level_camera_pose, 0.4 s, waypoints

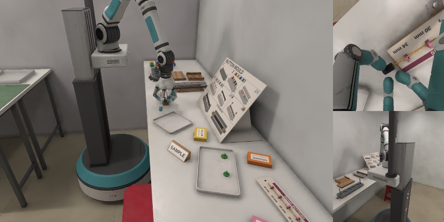R -3 526 1088, -1 100 8, 99 0 10, 24, tips 0 -20 133, 111 -36 131, 12 16 132, -12 16 133, -113 -37 129. Base. Camera 1366, 0 48 88, 100 0 0
R499632522499600508599500510024t500500500i500500500m500500500r500500500l500500500 B500500500

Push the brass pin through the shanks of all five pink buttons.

R497624524499600508599500510024i502499499r501500499l501501501
